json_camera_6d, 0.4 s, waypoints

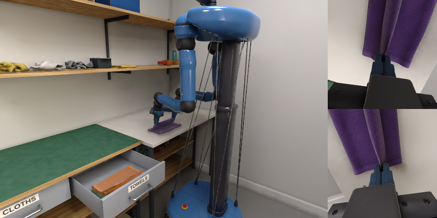R 86 67 1736, -21 93 31, -75 -36 56, 5. L -62 110 1565, -11 89 44, 75 36 -55, 5. Base. Camera 1383, 1 -97 -25
{"right": {"position": [0.086, 0.067, 1.736], "rotation": [-0.626, 0.116, -0.771, -0.750, -0.359, 0.556], "gripper": 0.005}, "left": {"position": [-0.062, 0.110, 1.565], "rotation": [0.649, -0.271, 0.711, 0.753, 0.362, -0.549], "gripper": 0.005}, "base": [0.000, 0.000, 0.000]}

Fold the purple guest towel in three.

{"right": {"position": [0.096, 0.095, 1.735], "rotation": [-0.625, 0.127, -0.771, -0.746, -0.388, 0.541], "gripper": 0.007}, "left": {"position": [-0.051, 0.138, 1.565], "rotation": [0.650, -0.260, 0.714, 0.747, 0.391, -0.538], "gripper": 0.007}, "base": [0.000, 0.000, 0.000]}
